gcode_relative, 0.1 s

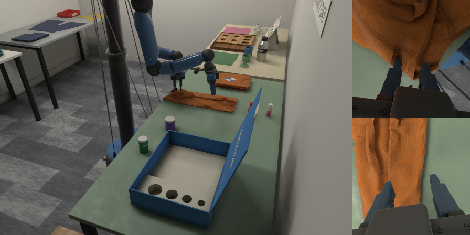R 476 -274 127, 20 -3 -98, -18 -98 0, 60. L 275 -37 31, 0 -3 -100, -100 2 0, 31. Base. Camera 157 -1697 881, 5 83 -55, 100 -7 -1

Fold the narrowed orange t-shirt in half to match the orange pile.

T2 G91 G1 X0.2 Y-0.1 Z11.0 A0.0 B0.2 C0.0 S35.5
